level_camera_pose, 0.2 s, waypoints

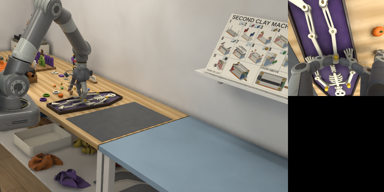R -312 746 2014, 0 100 0, -46 0 89, 16, tips 0 -21 158, 30 120 161, 0 19 161, -30 123 159. Base. Camera 786, 3 34 94, 100 -7 0
R422686754500600500454500589016t500500500i500500500m500500500r500500500 B500500500

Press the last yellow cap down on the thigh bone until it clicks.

R421680753500600500454500589035t500488501i500505496m500512500r500502498
